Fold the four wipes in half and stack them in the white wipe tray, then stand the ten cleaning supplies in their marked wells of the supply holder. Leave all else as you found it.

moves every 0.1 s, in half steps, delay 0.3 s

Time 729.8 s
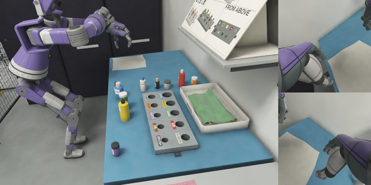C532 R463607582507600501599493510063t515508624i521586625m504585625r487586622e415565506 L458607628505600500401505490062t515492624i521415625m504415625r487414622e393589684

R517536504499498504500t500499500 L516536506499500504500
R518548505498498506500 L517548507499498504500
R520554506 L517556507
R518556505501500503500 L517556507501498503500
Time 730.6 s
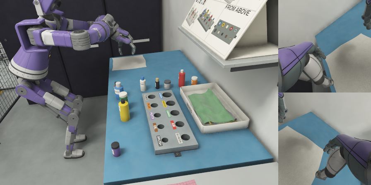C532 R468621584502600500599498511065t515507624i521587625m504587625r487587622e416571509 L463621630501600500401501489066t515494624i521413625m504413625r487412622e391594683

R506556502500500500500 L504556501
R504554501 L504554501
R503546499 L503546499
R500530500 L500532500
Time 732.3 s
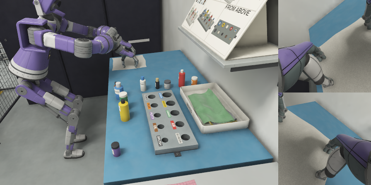C532 R471645584501600500599499511065t515507624i521587625m504587625r487587622e416583512 L466645630501600500401501488066t515494624i521413625m504413625r487412622e387604681

Rt500500501
L500508500
R500508500
Lt501499500
Rm500500501
hold
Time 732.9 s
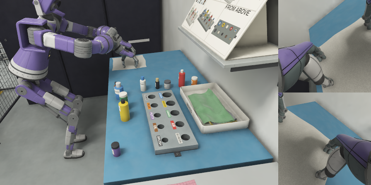C532 R471645584501600500599499511065t515507624i521587625m504587625r487587622e416583512 L466645630501600500401501488066t515494624i521413625m504413625r487412622e387604681

hold
Rt500503500i500495500m500495500r500495500 Lt501494500i500505500m500505500r500505500
hold
R498508499i500495500m500495500
Ri500495500m500495500r500495500 Li500505500m500505500r500505500
R498508499499500502500t500504500i500495500m500495500r500495500 Lt500494500i500505500r500505500
Ri500495500m500495500r500495500 Li500505500m500505500r500505500
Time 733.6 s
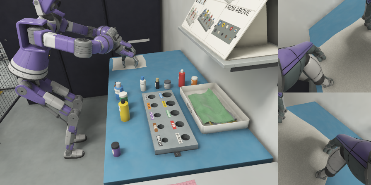C532 R471645584501600500599499511063t515506625i521583625m504586625r487584622e416583512 L466645630501600500401501488063t515493624i521416625m504413625r487416622e387604681

Ri500495500m500499500r500495500 Lt500494500i500505500m500505500r500505500
Rt500504500i500495500r500494500 Li500505500m500505500r500505500
Ri500495500r500494500 Lt500494500i500505500m500505500r500505500
R501508498t500504500i500495500r500494500 L499510502i500506500m500505500r500506500
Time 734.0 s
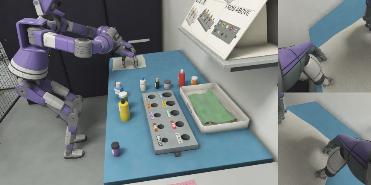C532 R471645584501600500599499512059t515508625i521578625m504585626r487579622e416583512 L466645630501600500401501488060t515492624i521420626m504415625r487421622e387604681

Rt500505500i500495500m500499500r500494500 Lt501494500m500505500r500506500
Ri500495500r500494500 Li500506500m500505500r500506500
Ri500495500r500494500 L499508502t500494500i500502499m500505500r500506500
Rt500506500i500494500r500494500 Lm500505500r500506500
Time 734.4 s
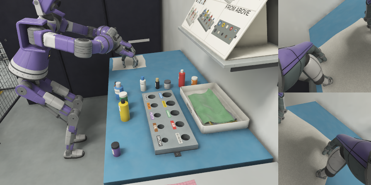C532 R471645584501600500599499512055t515508625i521571625m504585625r487572622e416583512 L466645630501600500401501488054t514490624i521423626m504419625r487427622e387604681

Rt500506500i500493500r500494500 Lt500494500m500505500r500506500
R498510499t500506500i500492499m500501500r500494500 Lm500505500r500506500
Rt500506500i500497499r500494500 Lt500494500i500499500m500501500r500506500
Rt500506500r500494499 Lt500494500r500506500
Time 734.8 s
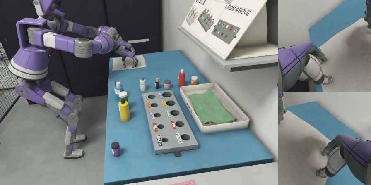C532 R471645584501600500599499511050t515511625i521569626m504584625r487564622e416583512 L466645630501600500401501488048t515487624i521425625m504424625r487435622e387604681

R497508498t500507500r500494499 Lt500494500r500506500
Rt500507500r500494500 L500510500t500493500r500506499
Rt500507500r500495500 Lr500506499
Rt500508500r500495500 Lt501493499i500502500m500502499r500490500
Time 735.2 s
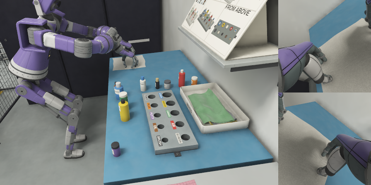C532 R471645584501600500599499511044t515516625i521566626m504585625r487557622e416583512 L466645630501600500401501489045t515484625i521424625m504424626r487442622e387604681

Rt501511498i500495499m500497500r500518500 L501508503t501484497i499507499m500505499r500482500
Rt502520495i500490497m500494499r500519500 Lt502476494i499512498m500508498
Rt502528492i500486496m500491499r500516500 Lt502475494i499512498m500508499r500491500
Lt502484496i500509499m500508499r501500500
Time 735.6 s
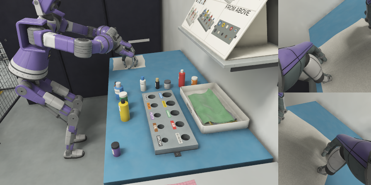C532 R470645584500600500599500512042t515519625i521566625m504586625r487550622e416583512 L465645630501600500401501488044t514483625i521424625m504423626r487447621e387604681

R498506499t501511497i500493499m500493500r500499500 L497506501t501491498i500507499m500508499r500504500
Rt501507498i500494498m500493499r500497500 Lt500495499i500505499m500508499r500505500
Ri499493498 Lt500496499i500505499m501507499r500505500
Rt501508497i499492497m500493499r500497500 Lt500496499i500505499m501506499r500504500
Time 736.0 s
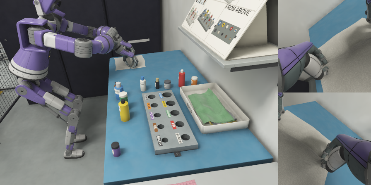C532 R471645584501600500599499512012t516541620i521555622m504581624r487568622e416583512 L466645631501600500401501489009t517458619i520437623m504430624r487431622e387604681

Rr500497500 Lt500495499r500503500
Rt501509497i500491497m500495500 Li500506499m500504500r500503500
Lt500494498i500507498r500503500
Rt501510497r500499500 Lt500493498i500508498m500503500r500503500
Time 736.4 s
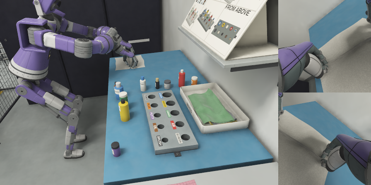C532 R471645584501600500599499512009t516541620i521555623m504576624r487565622e416584512 L466646631501600500401501488001t517455619i521441623m504437623r488437622e387604681

Ri499490497m500496500r500498500 Lt500492497i500509498m500503500r500503500
Rt501513495i499488496m500495500 Lt500490496i500511497m500503499
R498504499t502516493i499486495m500494499 L500504500t501487494i499512496m500504499r500502500
R498504499t502517493i499485494m500495499r500498500 Lt501486494i499513496m500504499r500502500
